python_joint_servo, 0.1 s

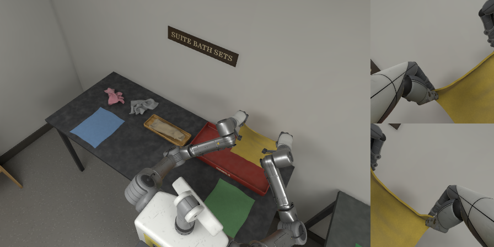R joints 49 33 -29 108 14 -74 43, 774 -161 372, 50 7 -86, 86 12 50, 0, tips 17 39 135, 18 57 136, 7 48 68, -11 47 60. L joints 52 17 -29 102 4 -79 40, 776 61 372, 50 -7 -86, -85 13 -50, 0, tips 18 -46 135, 17 -59 137, 7 -48 68, -11 -47 60. Torso joints 781. Base. Camera -192 -110 1433, 56 32 -77, 55 -83 6
right.servo_j([0.852, 0.581, -0.513, 1.881, 0.252, -1.298, 0.756])
right.gripper.move(0.000)
right.move_thumb(0.017, 0.039, 0.135)
right.move_index(0.018, 0.057, 0.136)
right.move_middle(0.007, 0.048, 0.068)
right.move_ring(-0.011, 0.047, 0.060)
left.servo_j([0.906, 0.303, -0.511, 1.775, 0.065, -1.376, 0.699])
left.gripper.move(0.000)
left.move_thumb(0.018, -0.046, 0.135)
left.move_index(0.017, -0.059, 0.137)
left.move_middle(0.007, -0.048, 0.068)
left.move_ring(-0.011, -0.047, 0.060)
torso.move(0.781)
base.move(0.000, 0.000, 0.000)

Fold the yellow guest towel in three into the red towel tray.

right.move_thumb(0.020, 0.063, 0.125)
right.move_index(0.023, 0.033, 0.126)
right.move_ring(-0.011, 0.046, 0.060)
left.move_thumb(0.021, -0.069, 0.125)
left.move_index(0.022, -0.033, 0.126)
